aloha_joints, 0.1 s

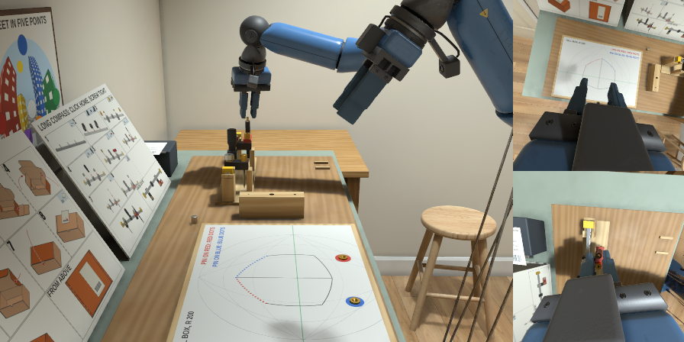R joints 10 32 72 -15 -96 63, 634 -372 172, 10 -28 -96, -97 -25 -2, 18. L joints 9 0 143 6 -108 -6, 463 258 315, 58 0 -82, 0 -100 0, 40. Torso joints 826. Base. Camera 574 1010 475, 3 -95 -32, -100 -3 -1
[0.164, -0.004, 2.494, 0.098, -1.879, -0.111, 0.42, 0.176, 0.559, 1.265, -0.260, -1.671, 1.095, 0.19, 0.826, 0.000, 0.000, 0.000]

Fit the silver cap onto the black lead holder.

[0.157, 0.056, 2.361, 0.085, -1.880, -0.144, 0.31, 0.176, 0.516, 1.411, -0.240, -1.741, 0.996, 0.42, 0.826, 0.000, 0.000, 0.000]
